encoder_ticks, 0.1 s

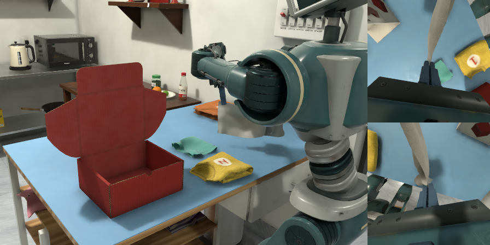R joints 81 71 -78 136 -90 94 -148, 320 -254 188, 2 0 -100, 54 -84 1, 2. L joints 91 -12 -90 43 103 -90 -84, 503 -116 189, -16 -12 -98, -65 76 2, 2. Torso joints 408. Base. Camera -428 869 570, 72 -60 -33, -63 -78 3
2973,2855,1165,3592,1025,3123,363,2,3086,1908,1021,2534,3218,1021,1089,2,408,0,0,2048

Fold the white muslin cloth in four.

2972,2852,1165,3593,1028,3124,365,0,3086,1904,1020,2528,3214,1020,1074,0,408,0,0,2048
